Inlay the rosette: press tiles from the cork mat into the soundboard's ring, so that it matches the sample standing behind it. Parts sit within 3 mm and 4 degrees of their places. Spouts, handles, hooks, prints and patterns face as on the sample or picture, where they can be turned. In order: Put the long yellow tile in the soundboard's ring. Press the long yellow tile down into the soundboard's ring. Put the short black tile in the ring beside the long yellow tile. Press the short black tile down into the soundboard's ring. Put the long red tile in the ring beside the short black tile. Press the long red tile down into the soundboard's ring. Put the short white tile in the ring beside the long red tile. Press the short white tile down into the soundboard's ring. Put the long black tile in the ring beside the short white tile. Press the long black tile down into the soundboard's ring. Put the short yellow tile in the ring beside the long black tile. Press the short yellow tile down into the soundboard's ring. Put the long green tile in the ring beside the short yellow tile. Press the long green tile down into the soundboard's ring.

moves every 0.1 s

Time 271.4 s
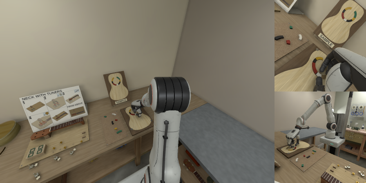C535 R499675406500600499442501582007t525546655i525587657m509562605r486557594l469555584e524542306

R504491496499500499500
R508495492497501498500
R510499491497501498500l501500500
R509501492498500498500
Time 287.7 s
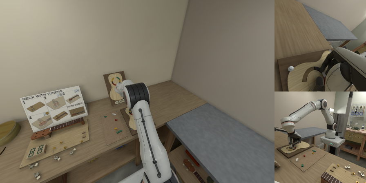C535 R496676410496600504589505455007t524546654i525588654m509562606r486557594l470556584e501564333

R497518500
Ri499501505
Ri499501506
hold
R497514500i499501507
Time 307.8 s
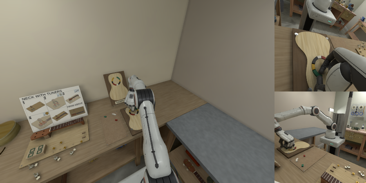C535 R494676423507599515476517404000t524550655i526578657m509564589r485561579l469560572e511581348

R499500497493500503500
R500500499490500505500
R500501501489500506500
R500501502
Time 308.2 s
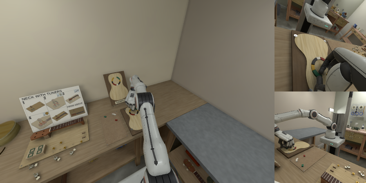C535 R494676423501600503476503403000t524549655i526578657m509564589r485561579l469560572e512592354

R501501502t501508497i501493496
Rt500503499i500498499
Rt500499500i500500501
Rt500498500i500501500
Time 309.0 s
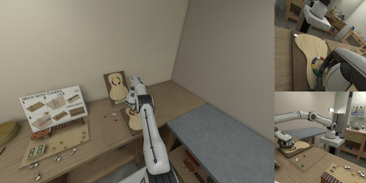C535 R494676423500600501476501403008t524544655i526584657m509563591r485560581l468559573e513596355

Rt500501500i498508500m500499508r500497508l500498505
Rm500500509r500498506l502497508
Rm500500508l501498505
Rm500498505r500500503
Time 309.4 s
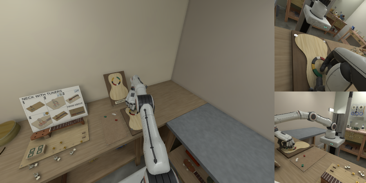C535 R494676423500600501476501403009t524546655i525590657m509562602r485558587l469557581e513596355

Rm500500503r500500503l500500502
Ri500499499m500500502
Ri500498499r500500503l501500502
Ri500497500r500500503l501500502
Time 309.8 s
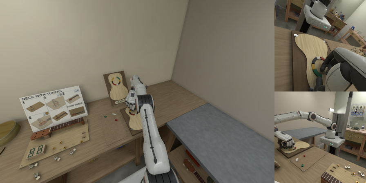C535 R494676423500600501476501403008t524546655i525589656m509561605r486558591l469557583e513596355

Rr500500503l501499501
Rl501499501
Ri500499500
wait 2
R500494498
R500490499501501499500
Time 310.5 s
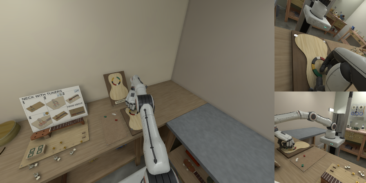C535 R494675423500600501476501403007t524546655i525588657m509561605r486558593l470556584e513595355

R500490504504501499500
R501495509507500498500
R501499510508500498500
R501501508507500499500
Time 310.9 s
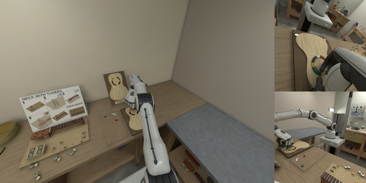C535 R494673427503600509475510404007t524546655i525588657m509561605r486558593l470556584e512591354

R501504504
R500507501
R500510499
R500513499
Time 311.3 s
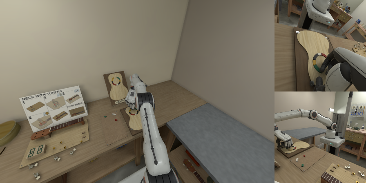C535 R494675429503599512475513404006t524546655i525586655m509561605r486558593l470556584e512591354

R501515500
R501516501i499502504
R502516502501499499500i499504506
Ri498505508
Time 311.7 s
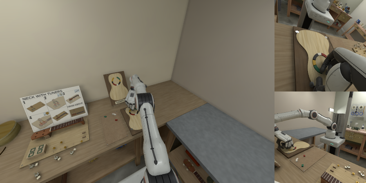C535 R494676429503599512475512404005t524546655i526583651m509561605r486558593l470556584e512592355

Ri498506509
Ri497507510
R503513503i497508510
R503505503i497509510
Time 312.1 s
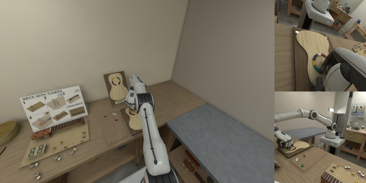C535 R494676428504599512475512404005t524546655i526583654m509561605r486558593l470556584e512592355

R503497503i497510510
R508494500i497510508
R513493496i498508505
R512498495i499506502
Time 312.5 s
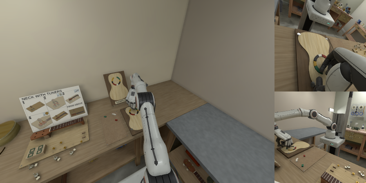C535 R497673428504599512475513404009t524546655i524591663m509562605r486558593l470556584e513588352

R508504496i500503499
R504512498i500500498
R503518499i500500498
R503519500i500500499
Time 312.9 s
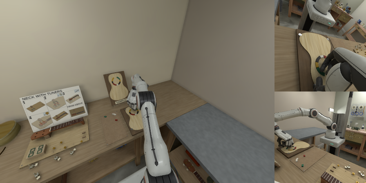C535 R498675427503599512475513404008t524546655i525589656m509562605r486558593l470556584e514587353

R504519501i499501502
R504518502i499502504
Ri499502506
Ri498503508
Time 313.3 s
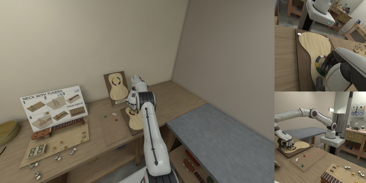C535 R498676427504599511474512404006t524546655i526587652m509562605r486558593l470556584e514588354

hold
R505513504i498504509
R505502504i498505509
R505489502502498500500t500496500i497509509
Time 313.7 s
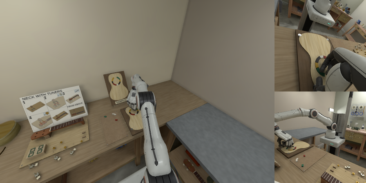C535 R498674427504599511475512404007t524546655i524588659m509562605r486558593l470556584e514588353

R505479493503496501500t500490500i498515505
R505470482504492502500t499485501i497521501
R504465471505489503500t496484510i498514505
R504466465505487502500t497489510i499505505
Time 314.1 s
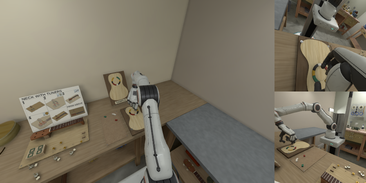C535 R500662418498598518487518402035t522529661i521610665m509562605r486558593l470556584e515572343

R505467461506485502500
R506468459506484502500t497500502
R506469456505483502500t498500501
R506473456505483501500t501499501
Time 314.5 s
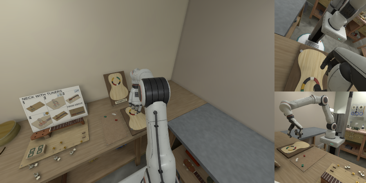C535 R502649402490596527510528405036t519527666i521607667m509562605r486558593l470556584e517550321

R505479460505485500500t502499500
R504489469504488500500
R503497481501493500500
R501500492499497499500
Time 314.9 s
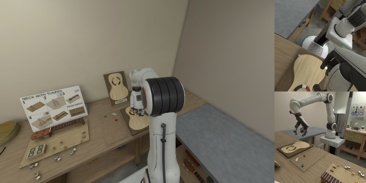C535 R503645391485594532524535409037t521526666i521607667m509562605r486558593l470556584e519541304

R500500498
hold
hold
hold
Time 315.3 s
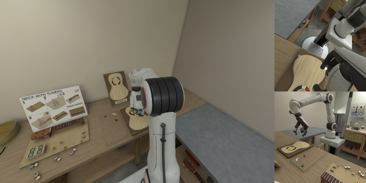C535 R503645391485594531525533409037t521526666i521607667m509562605r486558593l470556584e519541304

hold
hold
hold
hold
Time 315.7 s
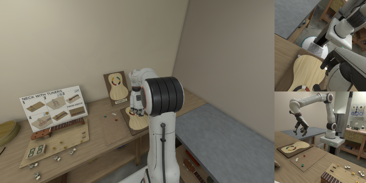C535 R503645391485594531525533409037t521526666i521607667m509562605r486558593l470556584e519541304

hold
hold
hold
hold
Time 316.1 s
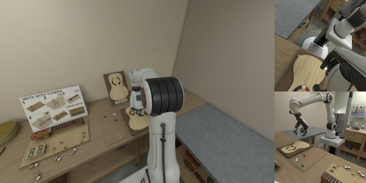C535 R503645391485594531525533409037t521526666i521607667m509562605r486558593l470556584e519541304

done
